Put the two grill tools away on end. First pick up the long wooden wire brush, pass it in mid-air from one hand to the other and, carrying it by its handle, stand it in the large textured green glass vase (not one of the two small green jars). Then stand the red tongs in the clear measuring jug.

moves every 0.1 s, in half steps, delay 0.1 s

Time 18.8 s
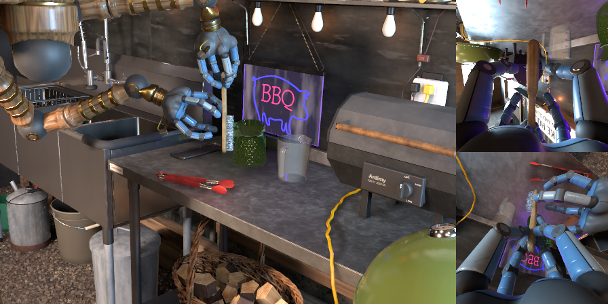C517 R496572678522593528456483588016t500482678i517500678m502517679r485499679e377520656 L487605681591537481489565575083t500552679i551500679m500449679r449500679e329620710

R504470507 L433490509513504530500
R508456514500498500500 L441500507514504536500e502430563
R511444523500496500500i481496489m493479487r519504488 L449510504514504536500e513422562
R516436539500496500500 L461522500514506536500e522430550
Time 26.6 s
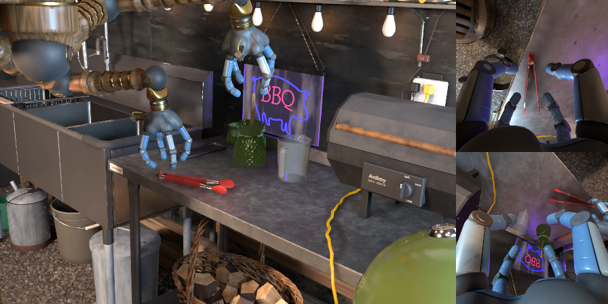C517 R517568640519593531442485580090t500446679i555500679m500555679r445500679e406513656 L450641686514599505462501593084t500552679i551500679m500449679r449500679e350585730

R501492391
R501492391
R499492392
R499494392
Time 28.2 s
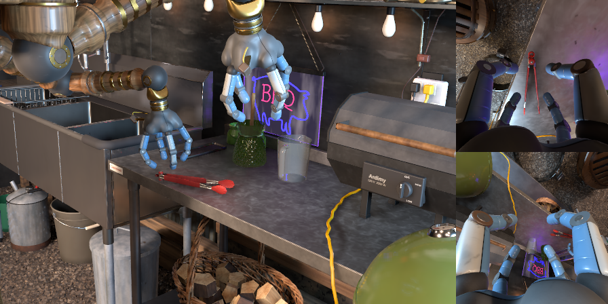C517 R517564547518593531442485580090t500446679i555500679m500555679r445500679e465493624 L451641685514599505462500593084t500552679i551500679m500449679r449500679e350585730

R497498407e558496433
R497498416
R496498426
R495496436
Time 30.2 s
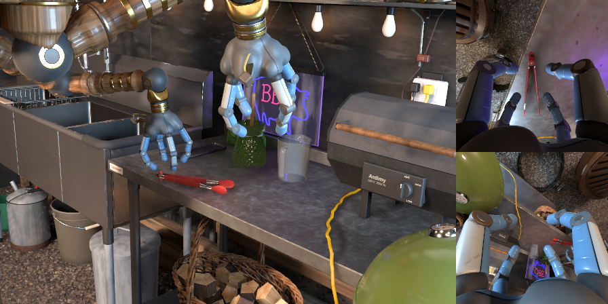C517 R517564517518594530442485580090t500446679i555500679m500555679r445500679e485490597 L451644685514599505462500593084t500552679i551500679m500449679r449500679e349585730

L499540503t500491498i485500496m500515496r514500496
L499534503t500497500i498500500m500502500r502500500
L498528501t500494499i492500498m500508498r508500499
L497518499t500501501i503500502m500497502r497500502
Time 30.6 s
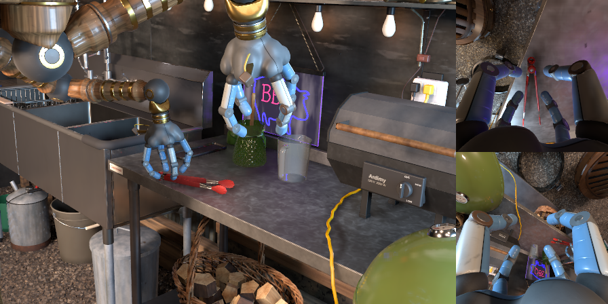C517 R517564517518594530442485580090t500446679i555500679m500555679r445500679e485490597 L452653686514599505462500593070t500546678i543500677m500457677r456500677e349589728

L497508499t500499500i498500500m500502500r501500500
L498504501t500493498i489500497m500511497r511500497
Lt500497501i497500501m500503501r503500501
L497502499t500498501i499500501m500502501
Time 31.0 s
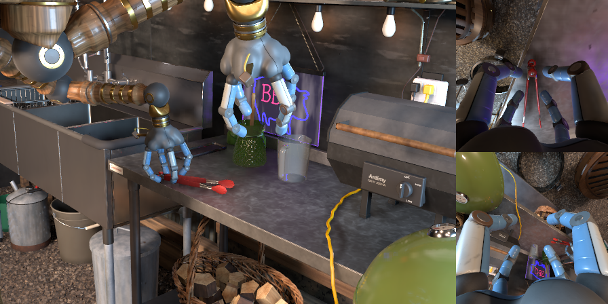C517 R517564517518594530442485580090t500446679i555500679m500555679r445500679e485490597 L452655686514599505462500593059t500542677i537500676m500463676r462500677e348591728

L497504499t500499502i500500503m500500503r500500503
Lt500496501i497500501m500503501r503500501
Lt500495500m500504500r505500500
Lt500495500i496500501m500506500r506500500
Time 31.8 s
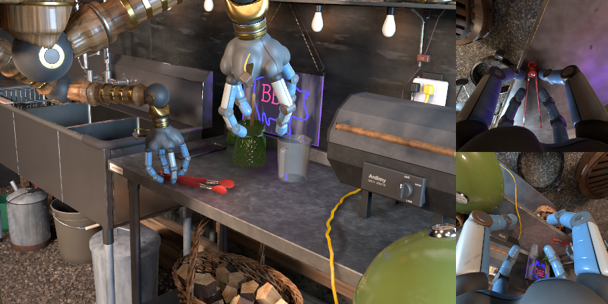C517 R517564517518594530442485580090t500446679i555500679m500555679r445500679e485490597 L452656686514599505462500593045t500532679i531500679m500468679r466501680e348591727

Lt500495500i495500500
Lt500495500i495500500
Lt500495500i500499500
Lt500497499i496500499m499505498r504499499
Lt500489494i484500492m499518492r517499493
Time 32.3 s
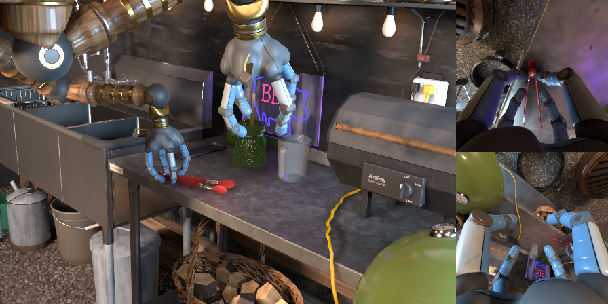C517 R517564517518594530442485580090t500446679i555500679m500555679r445500679e485490597 L452656686514599505462500593039t500527680i526500679m501468679r465501679e348591727

Lt500482489i472501484m499530484r528500486
Lt500479487i469501480m499532482r530499483
Li472504481m497522487r520497488
Li478509486m497514492r512495494
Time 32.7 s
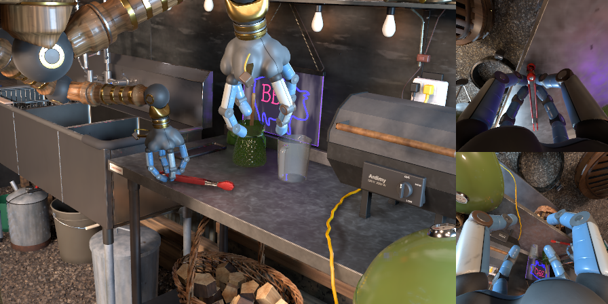C517 R517564517518594530442485580090t500446679i555500679m500555679r445500679e485490597 L452656686514599505462500593016t500519675i516495674m502483672r481503672e348591727

Li480511486r510493494
Li480512486
Li479513486m497513493r510492494
Lt501485491i479514486
L497498502t501485491i479515486r510491495
L493498504i479516485
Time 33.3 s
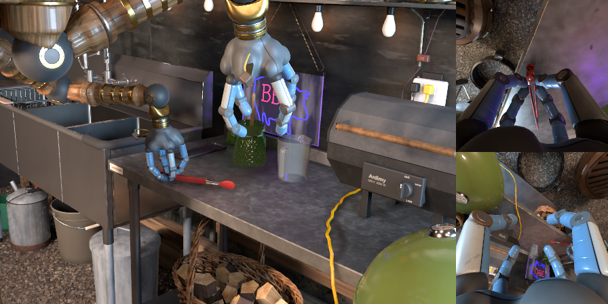C517 R517564517518594530442485580090t500446679i555500679m500555679r445500679e485490597 L452656686514599505462500593015t500518675i515494674m503484673r482504672e348591727

L495498503t501484490i478517485m497512493r510490495
Lt501484490i478518484
hold
Lt501483490i478520484m496511494r510489495
L498494501t501483489r510488494
L498480501
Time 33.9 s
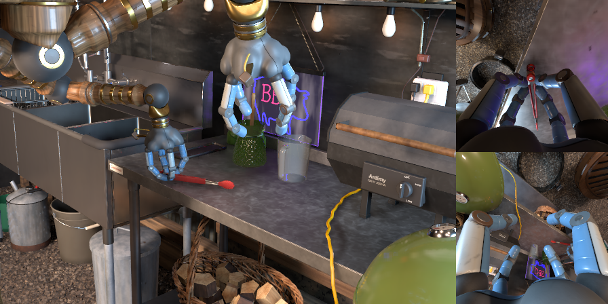C517 R517564517518594530442485580090t500446679i555500679m500555679r445500679e485490597 L451656687514599505462500593015t500519675i516495674m503484673r482504672e348591728

L500462500t501483489i478521484r510487494
L504446500t501483489
L507432500t501485490
L510418501t502485490r509488494
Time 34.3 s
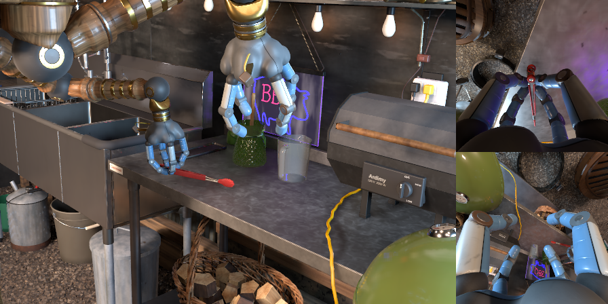C517 R517564517518594530442485580090t500446679i555500679m500555679r445500679e485490597 L452649687514599505462500593016t500518675i516495674m503483673r482503672e349588729

L513408502503502501500t502485490
L514402501509510504500t502484490
L517398502517516506500t502484490m495512493
L521396500520518507500t502484490
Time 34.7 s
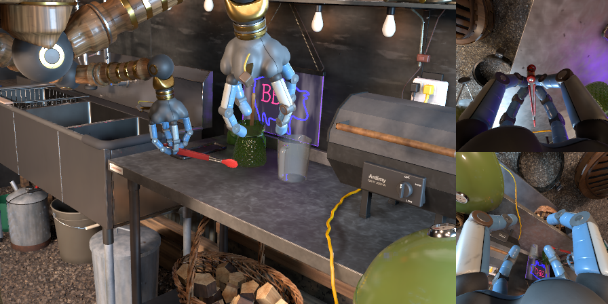C517 R517564517518594530442485580090t500446679i555500679m500555679r445500679e485490597 L455630687513599508465496594016t500518675i516495674m503483673r482502672e356576731

L521398500523520507500t502484490
L521404500526522508500t502484490r508487495
L521412500526524508500t502484490
L521416500526524508500t502484490m494511494
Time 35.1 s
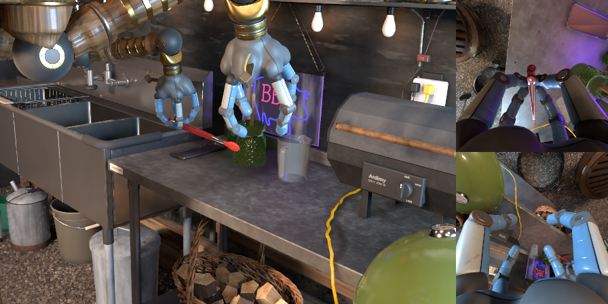C517 R517564517518594530442485580090t500446679i555500679m500555679r445500679e485490597 L460608688509597524481478596016t500518675i516495674m503483673r482502672e370557730

Re499504505 L520420502526522508500t502484490e545396478
L522424501526522508500t502484490r508487495e539370475
L523426500526522508500t503484490e535362465
L523430500526522508500t503484489m493512493e529366458
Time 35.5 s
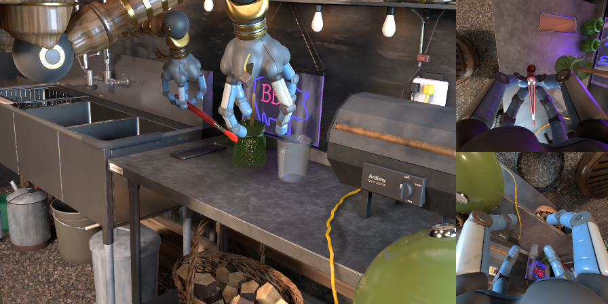C517 R517564517518594530442485580090t500446679i555500679m500555679r445500679e484490597 L466591689508591541500459591016t500518675i516495674m503483673r482502673e380533726

L526432501526522508500t503484489r508487495e523374452
L527434503525522506500t503484489e522400450
L530436503523524507500t503484489e520432456
L533440504524524509500t503484489e522456459
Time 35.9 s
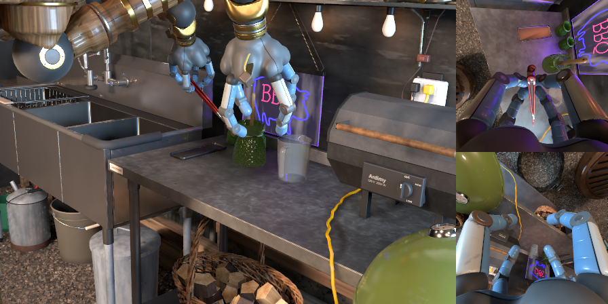C517 R517564517518594530442485580090t500446679i555500679m500555679r445500679e484490597 L472576689510581557518442579016t500518674i516495674m503483673r482502673e385506715

L535444505526522508500t503484489r507486495
L541448504525522506500t503484489
L547452505527524507500t503484489m492512493e527486463
L551460505527524507500t503484489e529500467
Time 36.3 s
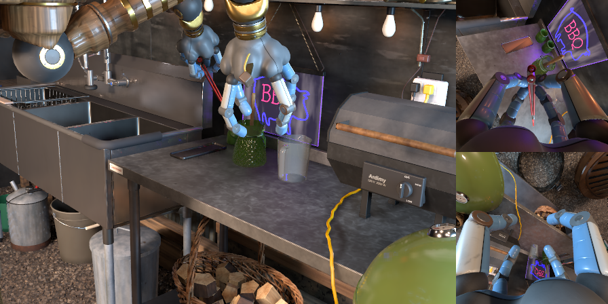C517 R517564517518594530442485580090t500446679i555500679m500555679r445500679e484490597 L481563691516570569535431563016t500518674i516495674m503483673r482501673e390497706

L557470506525522506500t503484490r507486496
L562480508525524506500t503484490
L565490508527524507500t503484490i477520483
L565498508527524507500t503484489
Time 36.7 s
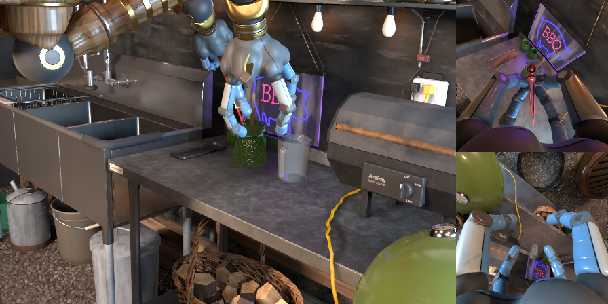C517 R517564517518594530442485580090t500446679i555500679m500555679r445500679e484490597 L495556693524557578550423541016t500518674i516495674m503483673r482501673e396495699

L570502508526524505500t503484489
L573504510525524506500t503484489
L575504509526526508500t503484489
L578504510526526508500t503484490
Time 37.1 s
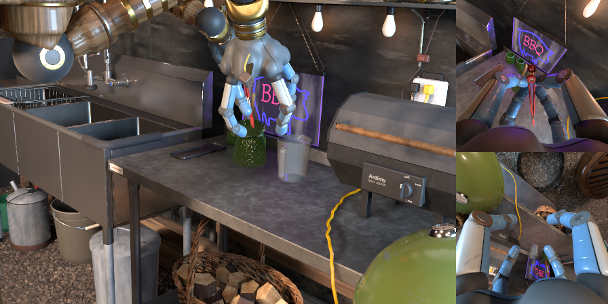C517 R517564517518594530442485580090t500446679i555500679m500555679r445500679e484490597 L512556695534543584560422516016t500518674i516495674m503483673r482501673e402498691

L583506512525524506500t503484490
L589506513525524506500t503484490m491511493
L588508511524524505500t503484490
L580506511519520505500t503484490
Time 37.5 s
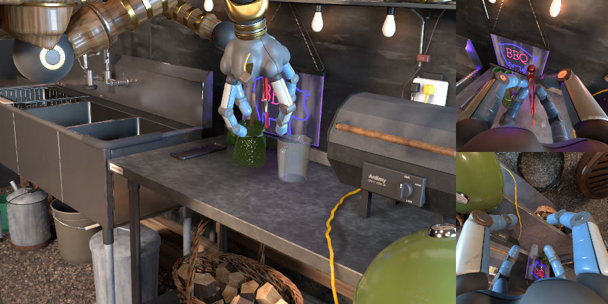C517 R517564517518594530442485580090t500446679i555500679m500555679r445500679e484490597 L532556698546530584567426490016t500518674i516495674m503483673r482501673e409504683

L573508510515516503500t503484490r507485496
L566506510510512501500t503484490
L556508509504508500500t503484490
L548506507502506499500t503484490
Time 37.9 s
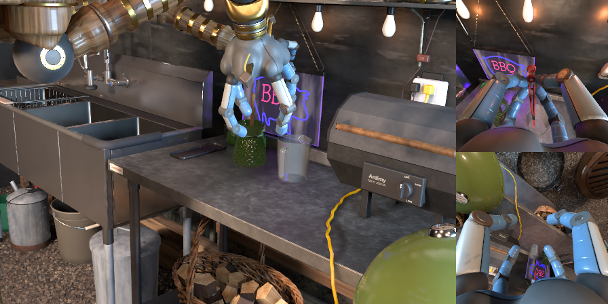C517 R517564517518594530442485580090t500446679i555500679m500555679r445500679e484490597 L550557700553522582568431475016t500518674i516495674m503483673r481501673e416513675

L537506504t503484490
L515504503t503484490
Lt503484489r507485495
L494500501t504484489
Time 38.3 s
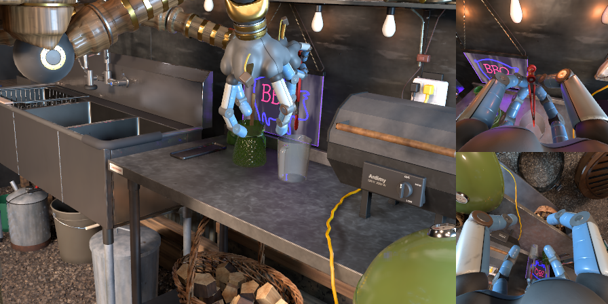C517 R517564517518594530442485580090t500446679i555500679m500555679r445500679e484490597 L558558701555521581567431473016t500518674i516495674m503482673r481501673e420520668

Lt504484490
L496504500t504484490
L497520502503500501500t504484490
L498538504505500501500t504484490m491511494
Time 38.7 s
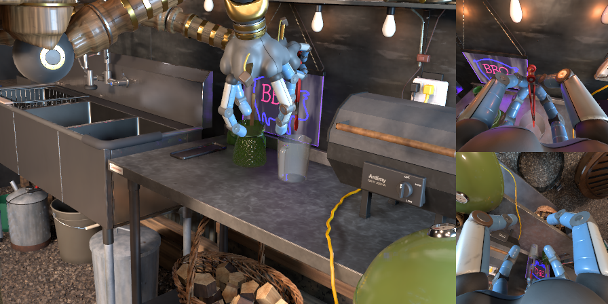C517 R517564517518594530442485580090t500446679i555500679m500555679r445500679e484490597 L558559701555521580567431472016t500518674i516495674m503482673r481501673e419520669

L498552504505502501500t504484490
L495560503505502501500t504484490
L494568501t504484490
L495572499t504484490
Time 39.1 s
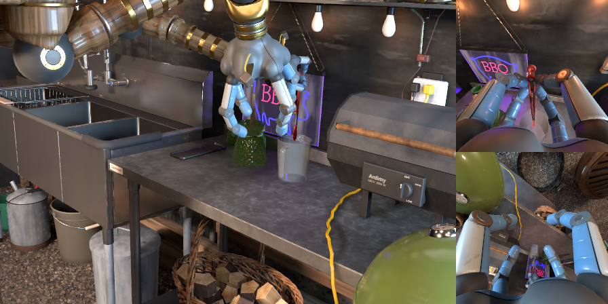C517 R517564517518594530442485580090t500446679i555500679m500555679r445500679e484490597 L559570702556519581568433469016t500518674i516495674m503482673r481501673e421527668

L495570499t504484490m490511494r507484496
L495564499t504484490
L495558499t504484489
L493552500t504484489
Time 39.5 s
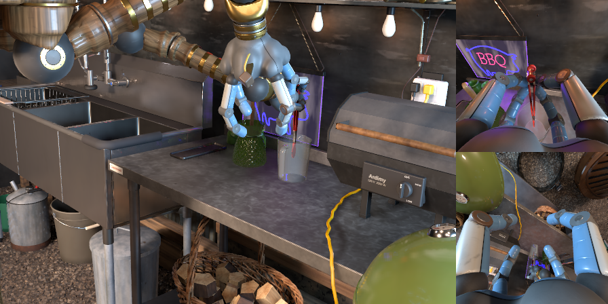C517 R517564517518594530442485580090t500446679i555500679m500555679r445500679e484490597 L559586702556518581568433469016t500518674i516495674m503482674r481501673e422538665

L494544501t504484489
L494538501t504484489
L495530499t504484489i477520482
L495524499t504484490
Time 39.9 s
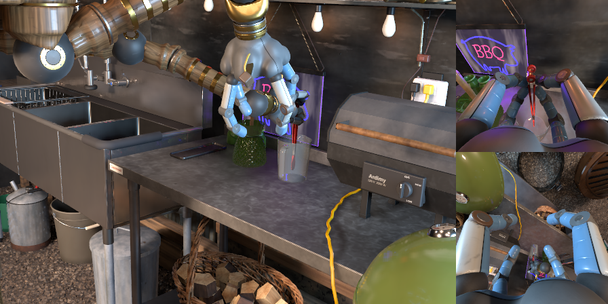C517 R517564517518594530442485580090t500446679i555500679m500555679r445500679e484490597 L559597702556518581568433469016t500518674i516494674m503482674r481501673e423546662

L495518499t504484490
L493512500t504484490
Lt504484490
Lt504484490
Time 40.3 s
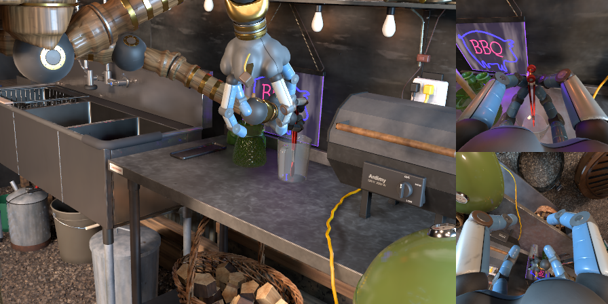C517 R517564517518594530442485580090t500446679i555500679m500555679r445500679e484490597 L559602702556519581568433469016t500518674i516494674m503482674r481501673e423550660

Lt504484490r508485495
Lt504484490
Lt504484490
Lt504484489
Lt504484489
L493496500t504484489
Lt504484490m489511494
Lt504484490
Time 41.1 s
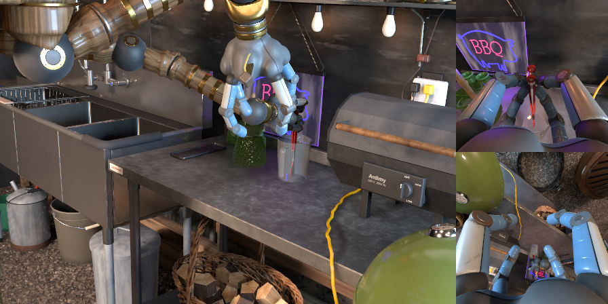C517 R517564517518594530442485580090t500446679i555500679m500555679r445500679e484490597 L558602702556519581568433469016t500518674i516494674m503482674r481501673e423549661

Lt504484490
Lt503485491i477515484m495510495r507491496
Lt501493496i490504494m496505498r503496498
Lt500501500i500501500m499500500r500499500
Li501501500m500499500r499500500
Lt500502500i501502500m499499500r498498500
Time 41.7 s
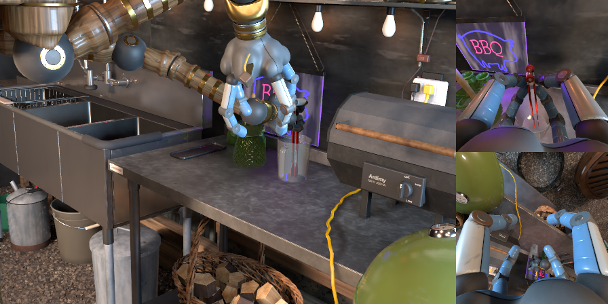C517 R517564517518594530442485580090t500446679i555500679m500555679r445500679e484490597 L558602702556519581568433469020t500519675i518492675m505480675r480504674e423549661

Lt500501499i500503499m498500499r499496500
Lt500503499i502503499m498498499r497496500
Lt500514502i516505502m496487502r485495503
Lt500520503i522506503m495480503r479494504
Lt500514503i524506503m496481503r477494504
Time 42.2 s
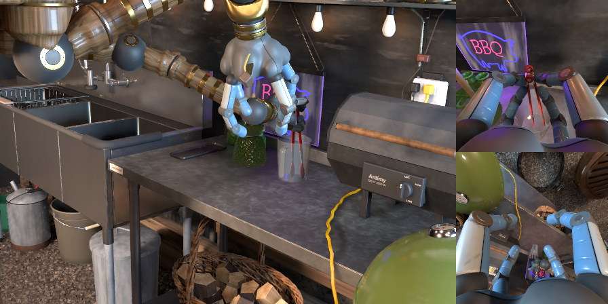C517 R517564517518594530442485580090t500446679i555500679m500555679r445500679e484490597 L558602702556519581567433469030t500525675i523493675m503475675r474504674e423549661

Lt500506502i510504502m497489503r488497503
Li501502501m499498501r499500501
Lm500502501r505502501
Lr506502500
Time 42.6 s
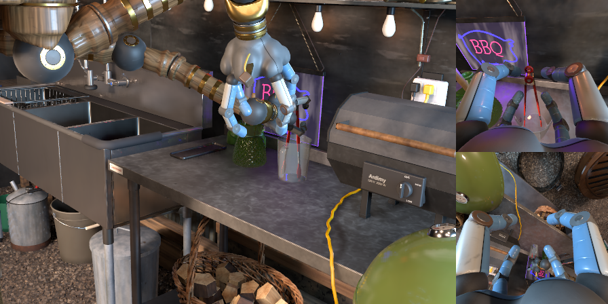C517 R517564517518594530442485580090t500446679i555500679m500555679r445500679e484490597 L558602702556519581568433469062t500539678i542499678m499458679r455498679e423549661

Lt500503500i501501500m501499500r501501500
L487492489t500506500i505501500m501495500r496500500
L476484475t500506500r495500500
L467476459m500496500e501464509
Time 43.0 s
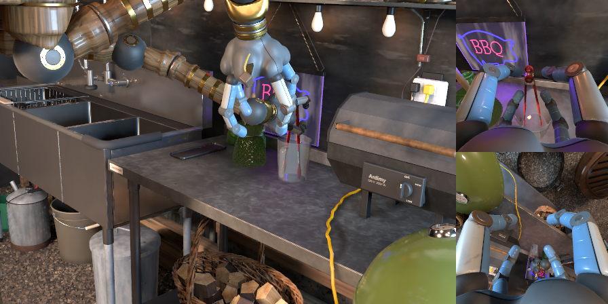C517 R517564517518594530442485580090t500446679i555500679m500555679r445500679e484490597 L558602701556519581568433469064t500542679i542500678m500458679r458500679e422548662

L460470447t500501500
L452462438t500506500i506500500m500494500r494500500
L448456431t500511500i512500500m500489500r489500500
L450452430t500513500i514500500m500487500r487500500
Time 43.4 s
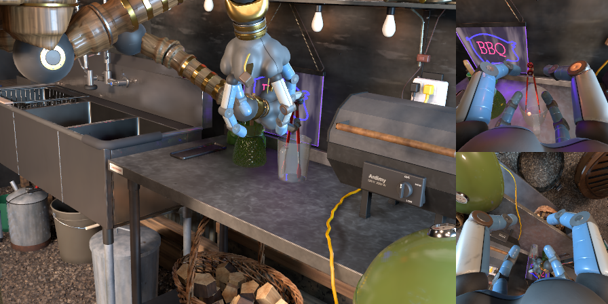C517 R517564517518594530442485580090t500446679i555500679m500555679r445500679e484490597 L550596690556518580567433468074t500547679i546500678m500454679r454500679e422536667

L453452435m500490500r490500500
L457454442
L463458448
L467462455
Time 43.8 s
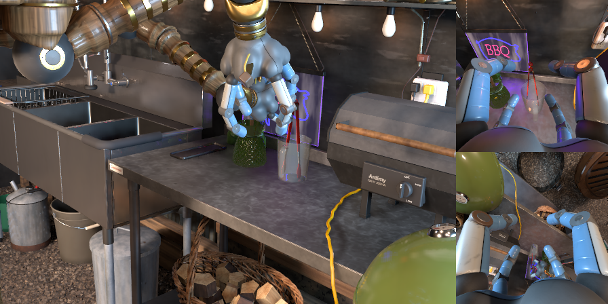C517 R517564517518594530442485580090t500446679i555500679m500555679r445500679e484490597 L540586676557518580567433468099t500559679i559500679m500441679r441500679e420525668

L471466462
L480476474
hold
L495498499
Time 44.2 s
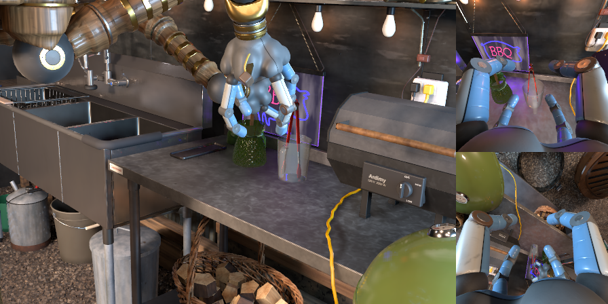C517 R517564517518594530442485580090t500446679i555500679m500555679r445500679e484490597 L535579668556519581567433468100t500560679i560500679m500440679r440500679e420519667

hold
hold
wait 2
L497498499
hold
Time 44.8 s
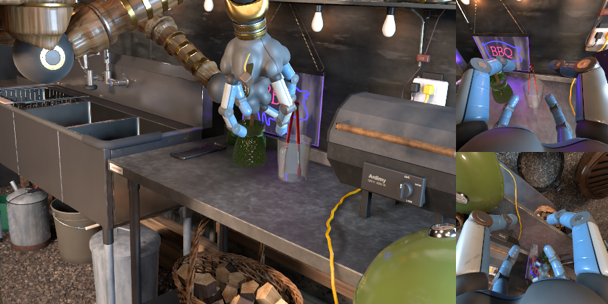C517 R517564517518594530442485580090t500446679i555500679m500555679r445500679e484490597 L534579668556519581568433469100t500560679i560500679m500440679r440500679e420519667

hold
hold
hold
hold
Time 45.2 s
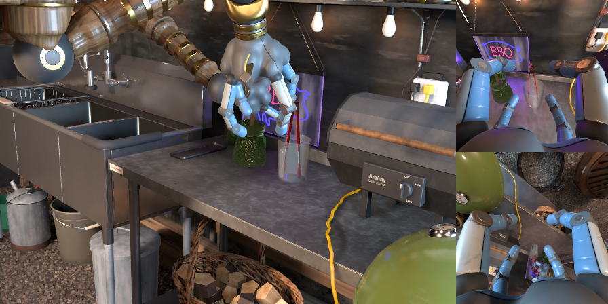C517 R517564517518594530442485580090t500446679i555500679m500555679r445500679e484490597 L535579668556519581568433469100t500560679i560500679m500440679r440500679e420520667

hold
hold
hold
hold
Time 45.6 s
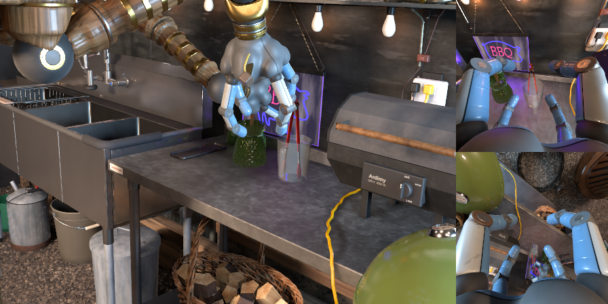C517 R517564517518594530442485580090t500446679i555500679m500555679r445500679e484490597 L535579668556519581568433469100t500560679i560500679m500440679r440500679e420520667

done
